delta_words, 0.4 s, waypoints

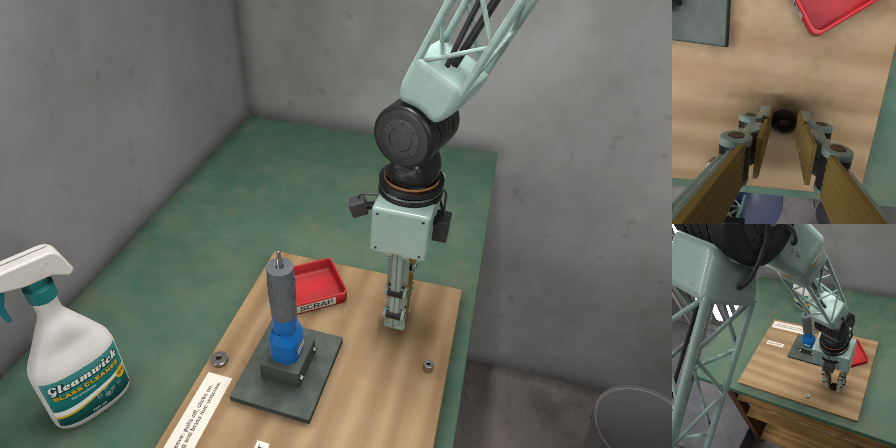R 100 671 623, -1 100 0, 32 1 95, 28. Camera 727, 0 62 78, 100 0 0

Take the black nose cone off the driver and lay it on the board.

R right 1 down 8 tipaway 0 open 19
